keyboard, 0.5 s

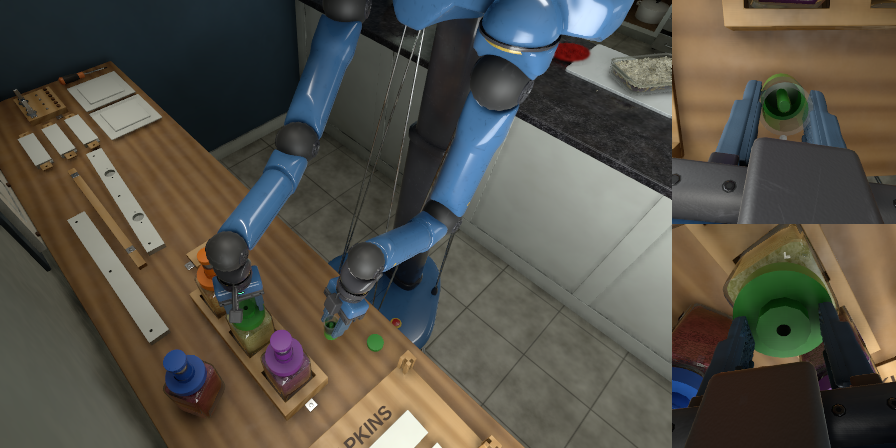R -195 867 443, 0 100 0, 94 0 33, 54. L 4 910 423, -29 94 -18, -53 0 85, 36. Base. Camera 1913, 1 78 62, 100 -1 0

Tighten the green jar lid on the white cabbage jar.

R> a4 r47 w27 k5 q5 j3 x12 L> x13
